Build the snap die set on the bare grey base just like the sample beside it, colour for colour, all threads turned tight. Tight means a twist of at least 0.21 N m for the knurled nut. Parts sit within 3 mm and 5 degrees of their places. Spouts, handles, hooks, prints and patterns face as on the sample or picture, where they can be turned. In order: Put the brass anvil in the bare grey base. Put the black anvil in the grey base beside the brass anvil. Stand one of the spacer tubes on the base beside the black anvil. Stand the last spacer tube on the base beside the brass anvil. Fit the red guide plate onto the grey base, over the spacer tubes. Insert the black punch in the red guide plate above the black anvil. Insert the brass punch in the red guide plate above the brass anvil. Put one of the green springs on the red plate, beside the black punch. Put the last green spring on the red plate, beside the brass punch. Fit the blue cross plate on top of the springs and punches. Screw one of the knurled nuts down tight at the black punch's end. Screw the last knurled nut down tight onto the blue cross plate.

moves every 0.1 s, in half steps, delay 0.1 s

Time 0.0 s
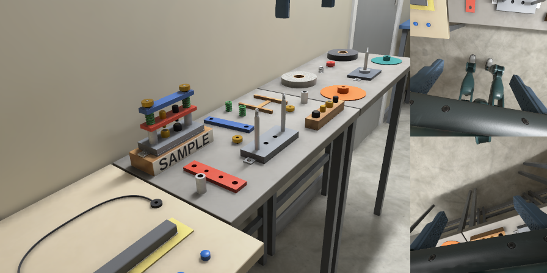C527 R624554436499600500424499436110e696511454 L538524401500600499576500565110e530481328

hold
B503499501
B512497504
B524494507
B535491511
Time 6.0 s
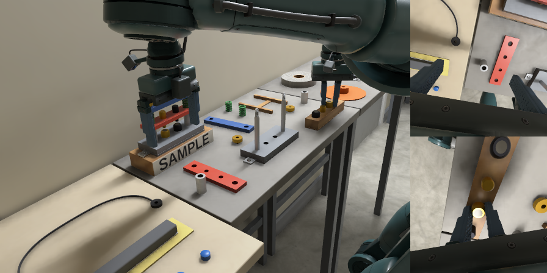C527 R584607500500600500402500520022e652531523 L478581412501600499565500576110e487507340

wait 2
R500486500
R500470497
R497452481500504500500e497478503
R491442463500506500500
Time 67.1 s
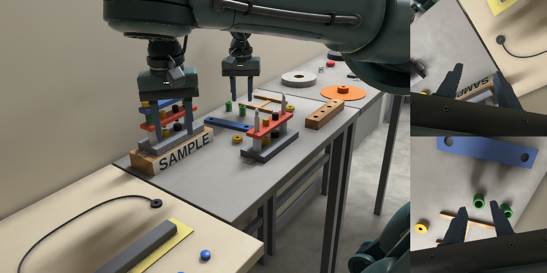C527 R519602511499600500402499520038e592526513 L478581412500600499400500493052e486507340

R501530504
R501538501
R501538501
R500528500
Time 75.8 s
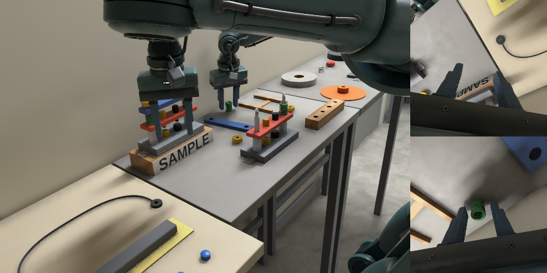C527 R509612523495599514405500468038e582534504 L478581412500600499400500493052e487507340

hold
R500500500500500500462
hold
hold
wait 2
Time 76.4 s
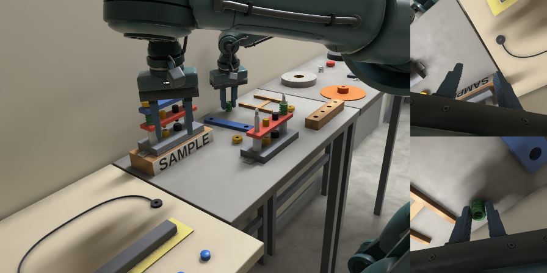C527 R509612523495599514405500468022e582534504 L478581412500600499400500493052e487507340

hold
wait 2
R500486500
R500468494
R504450472500504500500
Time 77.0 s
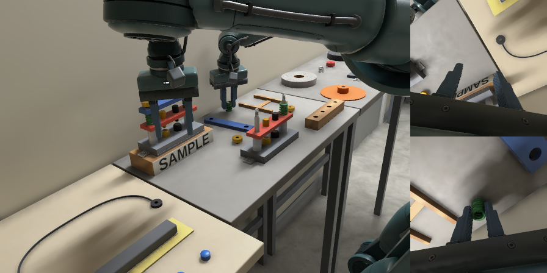C527 R509611523495599514405500468021e582533505 L478581412500600499400500493052e487507340

R510440448500506500500
R513442427500508500500
R515452414499508499500
R517458407499508499500
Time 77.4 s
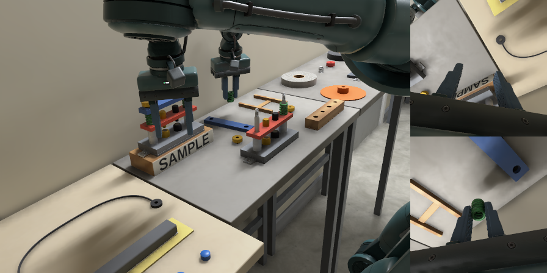C527 R511599513495599514404499472021e586525508 L478581412500600499400500493052e487507340

R517458407500508500500e500460497
R517458407500510500500e491460490
R515458406499510499500
R515460406499508499500
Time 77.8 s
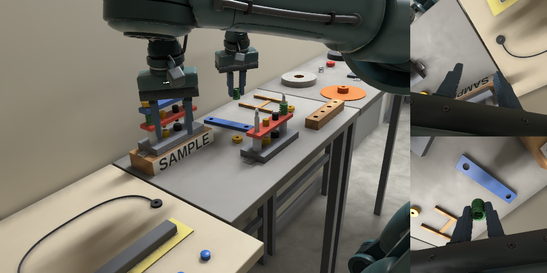C527 R514590493496599514402499478021e585516507 L478581412500600499400500493052e486507340

R514460407500508500500
R517458407500510500500
R517458407500510500500
R515458409500508500500
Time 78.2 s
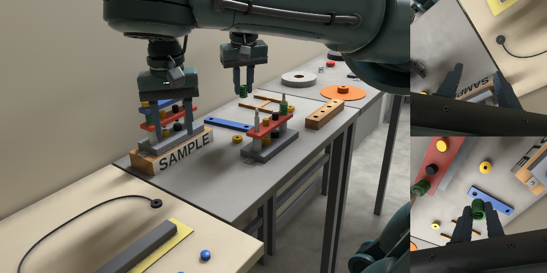C527 R518581472497599514401500485021e582510503 L478581412500600499400500493052e486507340

R515460409500508500500
R515470414500508500500
R514482423499508499500
R509502449
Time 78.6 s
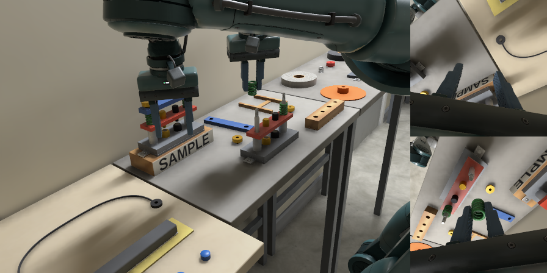C527 R522573453498599515400499491021e576504495 L478581412500600499400500493052e486507340

R504516478500502500500
R502516496
hold
hold
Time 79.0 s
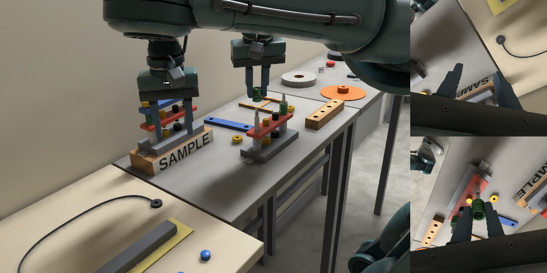C527 R523575446499599515400500494021e573505492 L478581412500600499400500493052e486507340

hold
R499512501
R497524500
R499528499e497510500
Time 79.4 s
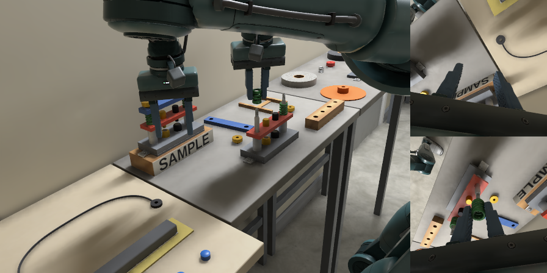C527 R523577446499599514400500494021e573505492 L478581412500600499400500493052e486507340

R500526500e497504497
R501532499499500501500
R501542499
R500550500
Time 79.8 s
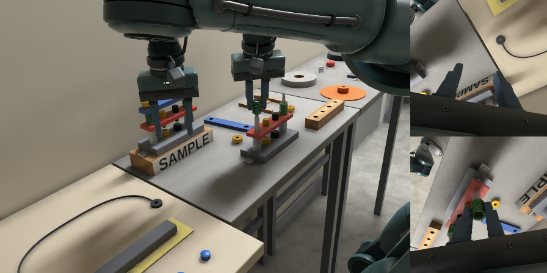C527 R523583446498599514400499494021e572508491 L478581412500600499400500493052e487507340

R499552501
R500544500
R501530499
R501514499
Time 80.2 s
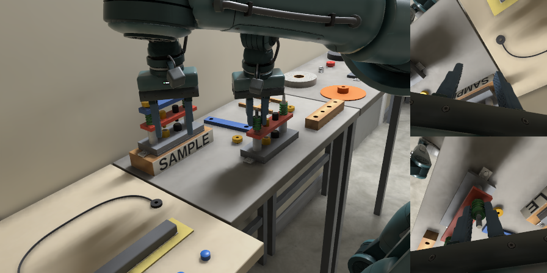C527 R523594446498599514400499494021e571514491 L478581412500600499400500493052e487507340

R500504497
hold
hold
R500500497500500500512
hold
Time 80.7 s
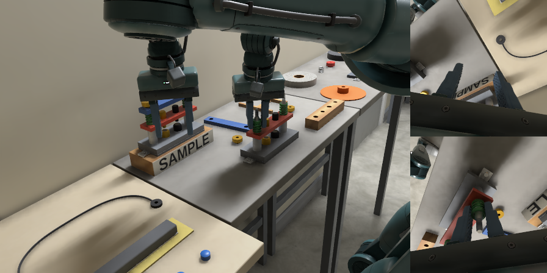C527 R523595446498599514400499494021e571515491 L478581412500600499400500493052e487507340

R500500500
hold
hold
hold
R500484500500500500513
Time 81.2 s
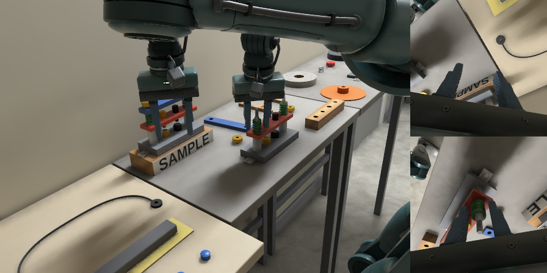C527 R523595446498599514400499494033e571515491 L478581412500600499400500493052e487507340

R499466501
R497438508499494499500
R493424522497488497500
R484444552496472496500
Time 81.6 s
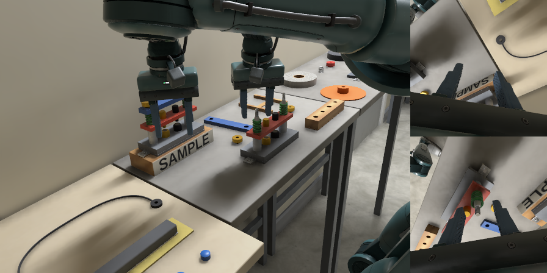C527 R522587446498599514400500492046e572511492 L478581412500600499400500493052e487507340

R474482576495458494500
R469518589492452494500
R469538592492450494500
R471546590493450495500
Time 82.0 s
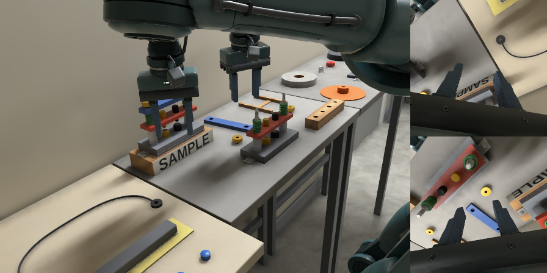C527 R517583463499600508408502461046e578511499 L478581412500600499400500493052e487507340

R471548588493450498500
R472550586493452498500
R471552582493452498500
R476560569494460500500
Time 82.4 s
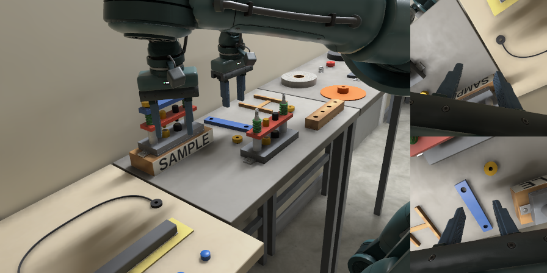C527 R510593483500600503427501431046e580521503 L478581412500600499400500493052e487507340

R483564553496470501500
R490554528499482501500
R495536510500492500500
R497518500
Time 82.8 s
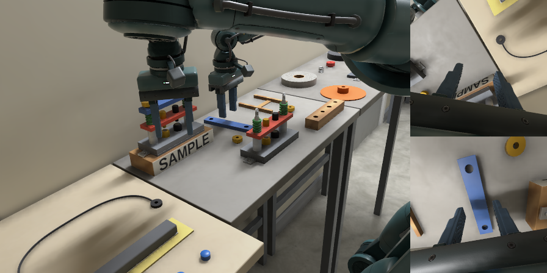C527 R507605492500600500442499419046e579530502 L478581412500600499400500493052e487507340

hold
hold
hold
R500512503
R500526503
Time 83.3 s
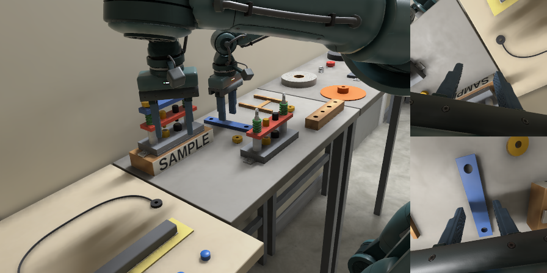C527 R507607492500600500442500418046e579531501 L478581412500600499400500493052e487507340

R501532501
R500530500
R500522500
R500514500
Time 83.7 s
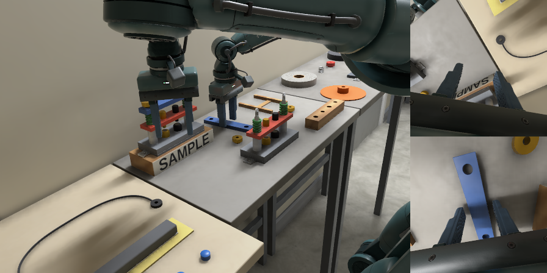C527 R507613493500600500442500418046e578535500 L478581412500600499400500493052e487507340

R500506500
hold
hold
R500500500500500500460
R500500500500500500460
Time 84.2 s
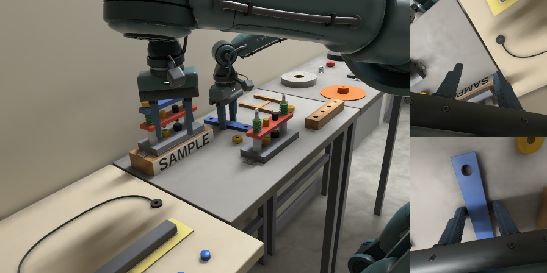C527 R507615493500600500442500418046e578536500 L478581412500600499400500493052e487507340

R500500500500500500460
R500500500500500500464
hold
hold
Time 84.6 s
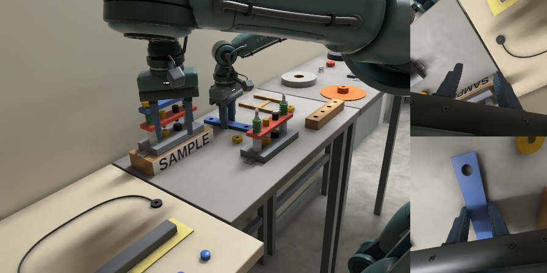C527 R507615493500600500442500418030e578536500 L478581412500600499400500493052e487507340

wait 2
R500486500
R501468499500502500500
R510440496500512500500
R525422491500524500500
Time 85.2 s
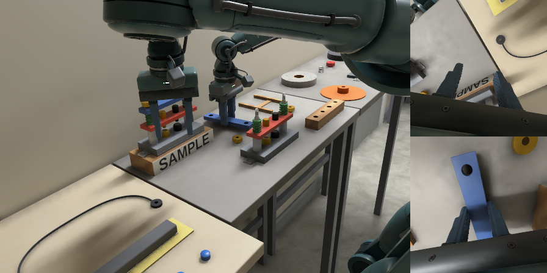C527 R507612493499600500442500419029e579534501 L478581412500600499400500493052e487507340

R539420484500540500500e532440536
R550430474500554500500
R553442466499564499500
R553450461499570499500
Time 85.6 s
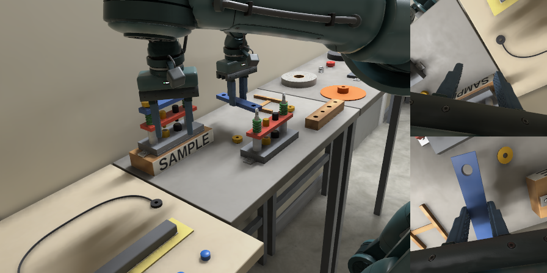C527 R516594488499600500418499443029e586523508 L478581412500600499400500493052e487507340

R551456455499574499500
R547458450499574499500
R540460446499574499500
R533460441500574500500e503460495
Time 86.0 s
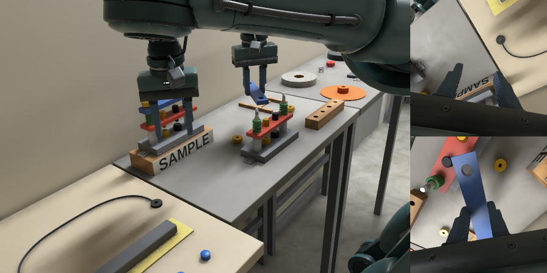C527 R527585478499600499400499493029e592515512 L478581412500600499400500493052e487507340

R526458436501574499500e494458487
R521460433500572497500e486462481
R514470434499568499500
R508484440500560500500
